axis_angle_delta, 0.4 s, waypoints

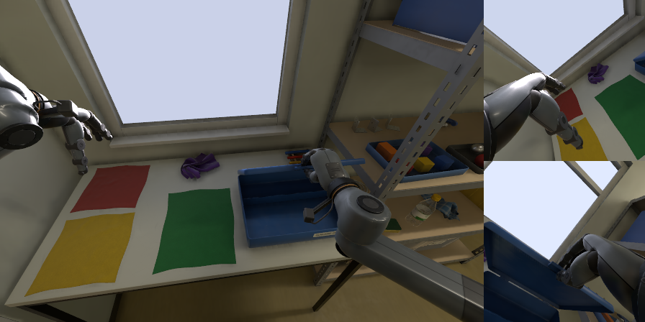R 525 -253 1094, 70 -2 -71, 71 -1 70, 4, tips 17 34 124, 24 54 124, 6 54 126, -14 59 121. L 542 273 1197, 0 0 -100, -100 0 0, 96, tips 17 13 122, 29 -106 123, 6 -107 125, -18 -107 121. Base. Head -8 42. Camera 134 -12 1494, 74 -10 -67, -14 -99 0

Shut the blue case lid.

right position: -0.4 0.0 -0.3; rotation: 0.31 -0.95 -0.02 0.4; gripper: 0.0; thumb: 0.1 1.1 -0.3; index: 0.0 -0.4 -0.2; middle: 0.0 -0.5 -0.2; ring: 0.0 0.0 0.0
left position: 0.0 0.0 0.0; rotation: 0.29 -0.95 0.10 0.1
base: 0.0 0.0 0.0
